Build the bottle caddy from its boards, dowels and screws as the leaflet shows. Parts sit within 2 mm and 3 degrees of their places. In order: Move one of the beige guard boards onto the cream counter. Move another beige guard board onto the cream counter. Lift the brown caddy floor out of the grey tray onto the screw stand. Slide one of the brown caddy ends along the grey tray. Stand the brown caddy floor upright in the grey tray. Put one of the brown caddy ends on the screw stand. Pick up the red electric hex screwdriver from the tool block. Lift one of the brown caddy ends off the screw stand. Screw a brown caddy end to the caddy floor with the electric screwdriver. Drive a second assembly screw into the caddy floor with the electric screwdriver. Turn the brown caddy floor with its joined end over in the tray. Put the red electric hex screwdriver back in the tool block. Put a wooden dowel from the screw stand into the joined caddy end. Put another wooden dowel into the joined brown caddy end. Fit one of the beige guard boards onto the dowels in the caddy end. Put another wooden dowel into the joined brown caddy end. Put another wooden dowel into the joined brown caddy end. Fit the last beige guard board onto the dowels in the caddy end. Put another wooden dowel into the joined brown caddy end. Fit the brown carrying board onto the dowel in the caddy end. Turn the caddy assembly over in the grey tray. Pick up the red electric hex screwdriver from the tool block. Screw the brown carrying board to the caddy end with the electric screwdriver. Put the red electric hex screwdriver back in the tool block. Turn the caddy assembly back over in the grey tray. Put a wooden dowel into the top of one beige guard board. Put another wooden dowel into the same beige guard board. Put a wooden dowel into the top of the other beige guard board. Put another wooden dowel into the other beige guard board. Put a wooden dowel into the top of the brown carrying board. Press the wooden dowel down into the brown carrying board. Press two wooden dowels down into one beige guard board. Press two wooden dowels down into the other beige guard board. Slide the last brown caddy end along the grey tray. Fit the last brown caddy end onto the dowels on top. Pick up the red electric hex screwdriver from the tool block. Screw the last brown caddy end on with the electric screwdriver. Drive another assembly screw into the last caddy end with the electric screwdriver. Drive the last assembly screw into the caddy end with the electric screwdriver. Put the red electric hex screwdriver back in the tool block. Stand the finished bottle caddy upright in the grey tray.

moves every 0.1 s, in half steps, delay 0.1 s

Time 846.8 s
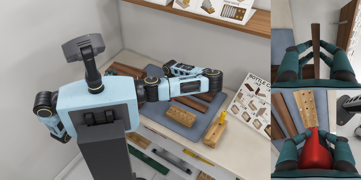C545 R537768504501600499426500433016t518484629i519516630m481518630r481482630e576686444 L448754546548496587500400496008t519512630i519488630m481489630r481514630e386753430

Ri504459471m503454461r503546460
Ri504459471m503454461r503546460
Ri504459471m503454461r503546460
Ri504459471m503454461r503546460
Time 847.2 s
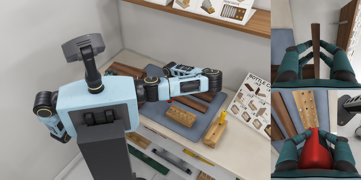C545 R537771503501600499426500433016t518484629i519516630m481518630r481482630e576687445 L448754546548496587500400496008t519512630i519488630m481489630r481514630e386753430

Ri504459471m503454461r503546460
Ri504459471m503454461r503546460
R496500498i504459471m503454461r503546460
R496504498i504459471m503454461r503546460
R496506498i504459471m503454461r503546460
R496506496i504459471m503454461r503546460
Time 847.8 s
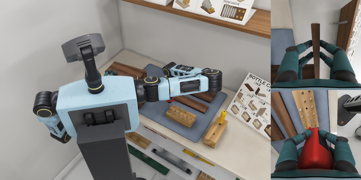C545 R537771504501600499426500433016t518484629i519516630m481518630r481482630e576687445 L448754546548496587500400496008t519512630i519488630m481489630r481514630e386753430

R498506496i504459471m503454461r503546460
R498508496i504459471m503454461r503546460
R498508498i504459471m503454461r503546460
R498508498i504459471m503454461r503546460
